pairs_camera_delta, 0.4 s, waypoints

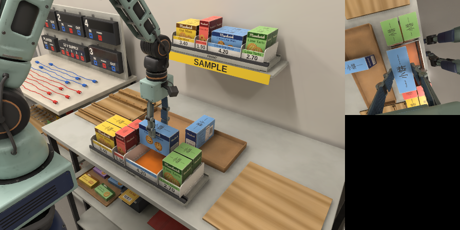R -48 42 875, 0 86 52, -60 41 -69, 54. Base. Camera 665, -1 -85 -52

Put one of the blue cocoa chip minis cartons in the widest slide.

position x=-1 y=+19 z=+13 rotation rx=+0.2 ry=+0.2 rz=-1.2 grip=-1 | base forward=+0 left=+0 turn_left=+0.0
